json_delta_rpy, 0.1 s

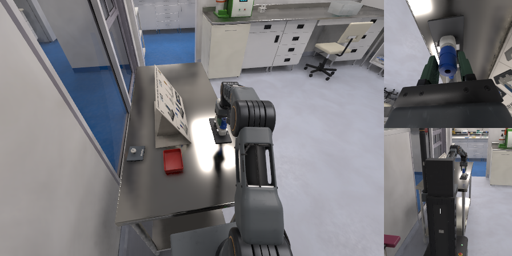R 633 -122 118, 0 -1 -100, 0 100 -1, 41. Base. Head -10 45. Camera 20 152 720, 70 -12 -71, -17 -99 0

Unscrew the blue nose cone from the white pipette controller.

{"arm": {"rotation": {"roll": 0.0, "pitch": 0.0, "yaw": 0.1}, "grip": 0.01}}
